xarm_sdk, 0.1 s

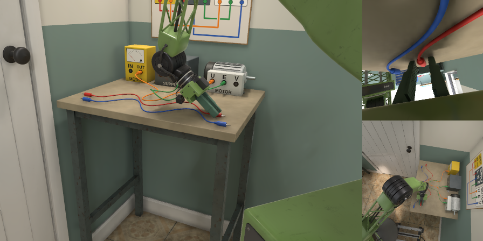R 717 -46 7, -53 -53 -67, 71 -70 0, 24. Base. Camera -90 436 336, 86 -37 -35, -39 -92 3
arm.set_servo_cartesian([716.9, -45.7, 7.4, -179.8, 48.2, 45.5])
arm.set_gripper_position(197)
base.move(0.0, 0.0, 0.0)

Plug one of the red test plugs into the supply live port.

arm.set_servo_cartesian([716.8, -46.0, 7.3, -179.8, 48.1, 45.5])
arm.set_gripper_position(1)
